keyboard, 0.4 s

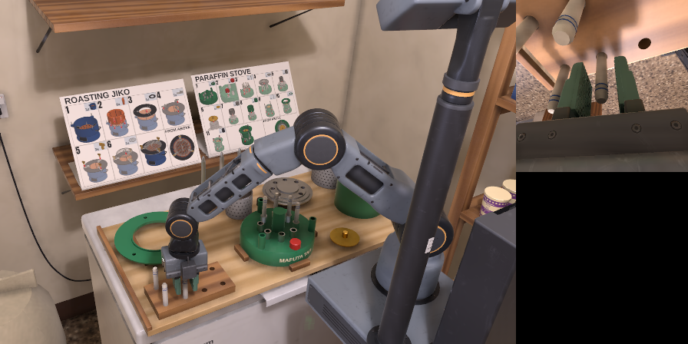R -127 843 876, 0 100 -1, 93 0 36, 28. Base. Camera 925, 3 52 86, 100 -5 0

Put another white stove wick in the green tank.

> x20
